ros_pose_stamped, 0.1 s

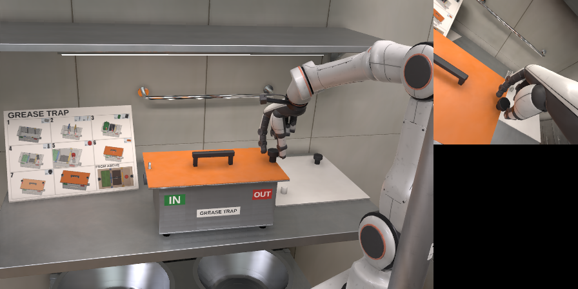R 571 -118 226, 1 0 -100, 92 -38 1, 8, tips -3 45 177, 44 85 178, 9 64 99, -14 59 88, -31 57 79. Base. Camera -352 786 761, 74 -55 -38, -58 -81 5
pose: {position: {x: 0.5707, y: -0.1183, z: 0.2255}, orientation: {x: 0.832, y: 0.555, z: 0.002, w: 0.003}}
gripper: {position: 0.0078}
thumb: {thumb_x: -0.0027, thumb_y: 0.0453, thumb_z: 0.1770}
index: {index_x: 0.0436, index_y: 0.0849, index_z: 0.1781}
middle: {middle_x: 0.0095, middle_y: 0.0639, middle_z: 0.0989}
ring: {ring_x: -0.0136, ring_y: 0.0593, ring_z: 0.0878}
little: {little_x: -0.0307, little_y: 0.0569, little_z: 0.0794}
base: {forward: 0.0000, left: 0.0000, turn_left: 0.000}

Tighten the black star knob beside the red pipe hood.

gripper: {position: 0.0000}
thumb: {thumb_x: 0.0073, thumb_y: 0.0573, thumb_z: 0.1760}
index: {index_x: 0.0366, index_y: 0.0739, index_z: 0.1751}
middle: {middle_x: 0.0094, middle_y: 0.0639, middle_z: 0.0990}
ring: {ring_x: -0.0137, ring_y: 0.0593, ring_z: 0.0878}
little: {little_x: -0.0303, little_y: 0.0570, little_z: 0.0795}
